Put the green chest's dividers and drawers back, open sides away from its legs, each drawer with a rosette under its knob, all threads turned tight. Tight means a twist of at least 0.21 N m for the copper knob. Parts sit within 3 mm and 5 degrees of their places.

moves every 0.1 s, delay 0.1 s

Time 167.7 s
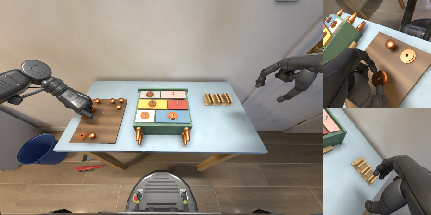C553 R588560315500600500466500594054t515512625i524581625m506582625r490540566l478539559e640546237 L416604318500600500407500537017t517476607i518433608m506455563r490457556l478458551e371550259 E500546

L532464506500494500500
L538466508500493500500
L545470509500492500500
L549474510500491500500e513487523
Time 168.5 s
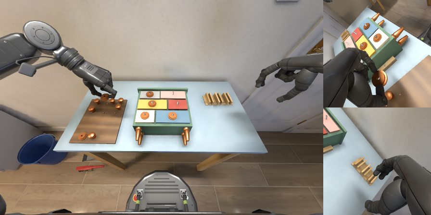C553 R588560315500600500466500594054t515512625i524581625m506582625r490540566l478539559e640546237 L449580325499600500401499516017t517476607i518433608m506455563r490457556l478458551e379541273 E500546

L555489511501490499500e525486527
L555491511501490500500e527485526
L555492511500489500500e530486526
L555494511500489499500e534485526
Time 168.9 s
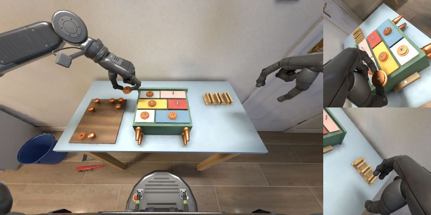C553 R588560314500600500466500594054t515512625i524581625m506582625r490540566l478539559e640546237 L471575330500600500400500503017t517476607i518433608m506455563r490457556l478458551e389535284 E500546

L554495511501490499500
L554497511501490500500
L554497511501489500500
L552498511500489499500e544484518
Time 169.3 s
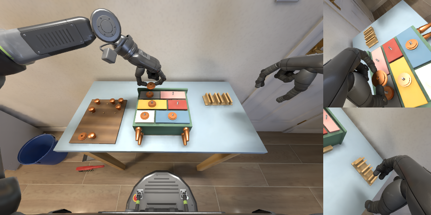C553 R588560315500600500466500594054t515512625i524581625m506582625r490540566l478539559e640546237 L494574335500600500401500488017t517476607i518433608m506455563r490457556l478458551e404530295 E500546

L544499509500491499500
L533502507501494499500
L518508503501496500500
L506511501
